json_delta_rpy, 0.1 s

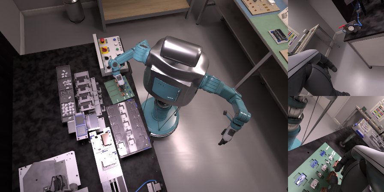R 139 -366 218, 0 0 -100, 61 79 0, 3, tips 17 33 106, 18 60 107, 7 43 74. L 265 465 424, 0 0 -100, -100 -1 0, 39, tips 15 -10 124, 15 -84 125, 6 -44 74. Base. Camera 798 84 1634, -42 -15 -89, -45 89 6

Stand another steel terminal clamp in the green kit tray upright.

{"right": {"position": {"x": -4.0, "y": 3.6, "z": -8.1}, "rotation": {"roll": 0.5, "pitch": -0.1, "yaw": 0.6}, "grip": 0.03}}
